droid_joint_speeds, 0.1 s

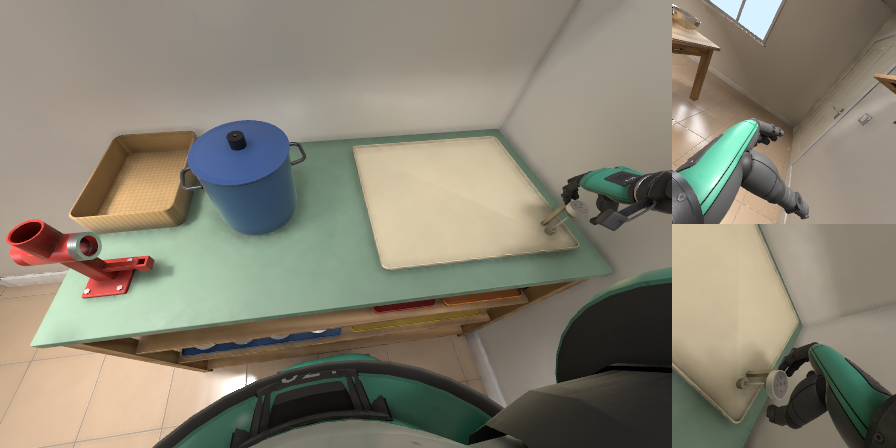R joints -11 30 48 106 40 -71 -45, 349 -627 109, 3 -42 -91, 100 8 0, 51, tips 15 12 125, 24 79 125, 7 79 126, -10 40 66, -22 39 59. L joints -32 13 49 140 -16 -62 127, 276 613 256, 83 46 -32, 48 -88 -1, 96, tips 15 12 123, 21 -106 124, 4 -106 125, -13 -107 122, -28 -104 102. Torso joints 298. Base. Camera 104 -14 542, 56 -11 -82, -18 -98 1

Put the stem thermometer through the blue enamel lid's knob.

[0.00, -0.02, -0.01, -0.02, -0.01, 0.03, -0.01, 0.54, 0.000, 0.014, 0.000, 0.000, -0.020, 0.000, 0.000, -0.019, 0.000, 0.000, 0.000, 0.000, 0.000, 0.000, 0.000, 0.00, 0.00, 0.00, 0.00, 0.00, 0.00, 0.00, 0.00, 0.000, 0.000, 0.000, 0.000, 0.000, 0.000, 0.000, 0.000, 0.000, 0.000, 0.000, 0.000, 0.000, 0.000, 0.000, 0.000, 0.000, 0.000, 0.00]
